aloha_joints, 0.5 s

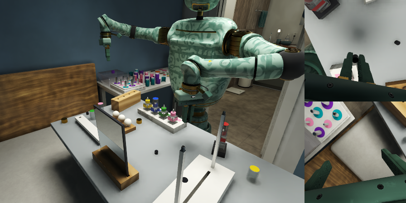R joints 106 88 -84 111 142 -129 95, 377 -465 1056, -1 0 -100, 42 91 0, 110. L joints 91 56 -96 122 111 -99 -16, 410 233 916, 1 0 -100, 92 -40 1, 13. Torso joints 312. Base. Camera 946 617 1275, -61 -68 -41, -75 66 2
[1.597, 0.973, -1.667, 2.124, 1.936, -1.731, -0.281, 0.12, 1.849, 1.536, -1.473, 1.942, 2.478, -2.251, 1.661, 1.00, 0.312, 0.000, 0.000, 0.000]

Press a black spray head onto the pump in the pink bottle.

[1.708, 0.875, -1.750, 2.183, 1.970, -1.701, 0.597, 0.00, 1.848, 1.536, -1.473, 1.941, 2.478, -2.251, 1.660, 1.00, 0.312, 0.000, 0.000, 0.000]
